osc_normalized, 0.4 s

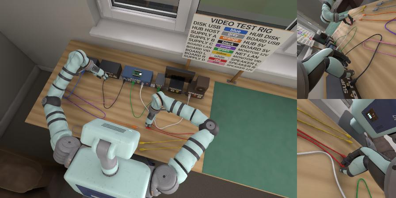R 416 -87 772, 1 1 -100, -94 34 0, 5, tips 13 28 104, 20 45 105, 6 47 105. L 596 279 850, 6 0 -100, 2 100 0, 20, tips 13 -23 105, 20 -56 105, 5 -56 106. Base. Camera 169 -156 1792, 36 11 -93, 27 -96 -1

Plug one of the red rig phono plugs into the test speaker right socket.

[0.098, -0.132, 0.280, 0.037, 0.041, -0.180, 0.99, 0.000, 0.000, 0.000, 0.000, 0.000, 0.000, 0.000, 0.000, 0.000, 0.001, 0.002, -0.001, 0.000, 0.000, 0.000, 0.48, 0.000, 0.000, 0.000, 0.000, 0.000, 0.000, 0.000, 0.000, 0.000, 0.000, 0.000, 0.000]
